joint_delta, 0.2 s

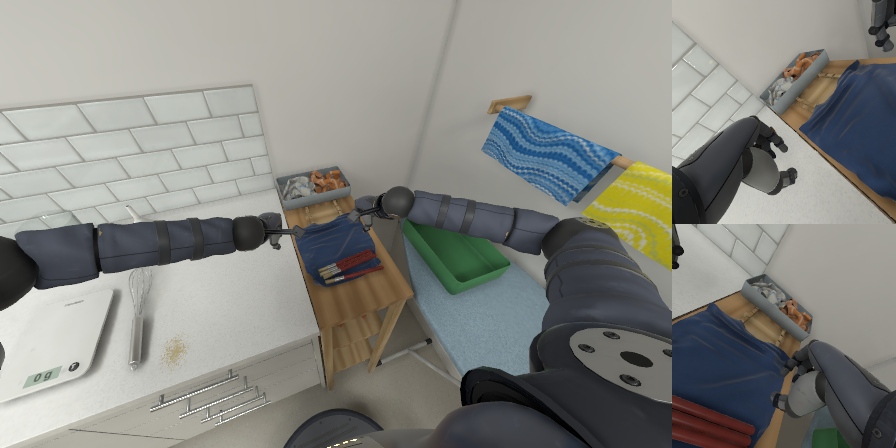R joints 55 60 -69 107 37 -56 54, 580 -279 985, 10 0 -99, 99 4 10, 14, tips 15 26 125, 15 68 125, 7 43 74, -10 40 66, -21 39 60. L joints 90 16 -115 91 38 -48 86, 607 -24 983, 14 -5 -99, -94 32 -15, 15, tips 15 -26 124, 15 -68 125, 6 -43 74, -10 -40 66, -21 -39 59. Torso joints 799. Base. Head -20 46. Camera 126 -28 1512, 66 -24 -72, -34 -94 0

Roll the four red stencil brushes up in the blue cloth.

R495506488569479437560499t500499500i500500500m500500500r500500499l499500500 L525544480572505528476499t500500500i500500500m500500500r500500499l499500499 T498 B500500500
